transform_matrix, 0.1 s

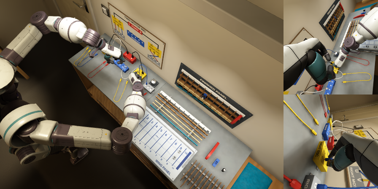R 850 -222 49, 74 13 -66, -1 98 18, 0, tips 21 46 152, 24 70 154, 9 55 80. L 697 -159 337, 0 0 -100, -71 70 1, 7, tips 24 -39 133, 27 -78 135, 9 -54 92. Base. Camera 286 -821 1421, 30 31 -90, 70 -71 -1
right matrix: -0.672 -0.008 0.741 0.850 0.127 0.984 0.125 -0.222 -0.730 0.178 -0.660 0.049; gripper: 0.000; thumb: 0.021 0.046 0.152; index: 0.024 0.070 0.154; middle: 0.009 0.055 0.080
left matrix: -0.701 -0.713 -0.005 0.697 -0.713 0.701 0.004 -0.159 0.000 0.006 -1.000 0.337; gripper: 0.007; thumb: 0.024 -0.039 0.133; index: 0.027 -0.078 0.135; middle: 0.009 -0.054 0.092
base: 0.000 0.000 0.000

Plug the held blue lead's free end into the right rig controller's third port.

right matrix: -0.673 -0.006 0.740 0.851 0.126 0.984 0.123 -0.223 -0.729 0.176 -0.661 0.045; thumb: 0.027 0.082 0.134; index: 0.032 0.033 0.135; middle: 0.009 0.056 0.079
left matrix: -0.701 -0.713 -0.005 0.697 -0.713 0.701 0.005 -0.160 0.000 0.007 -1.000 0.336; gripper: 0.008; thumb: 0.024 -0.038 0.133; index: 0.026 -0.079 0.136; middle: 0.009 -0.054 0.093
